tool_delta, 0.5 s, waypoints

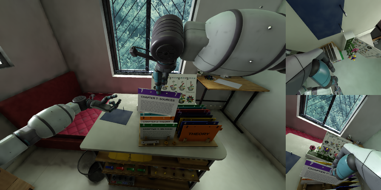R 81 228 409, -3 100 4, 39 -3 92, 0, tips 21 49 153, 25 68 155, 9 55 80. L -177 366 535, 82 -58 5, -57 -79 21, 6, tips 21 -39 153, 23 -78 155, 9 -54 93. Base. Head 0 32. Camera 573, 0 53 85, 100 0 0

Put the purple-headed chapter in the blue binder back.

R555532502534514551501t502512496i502486495m500500500 L501500500500500500501t500501501i500500500m500500500 B500500500 E500501
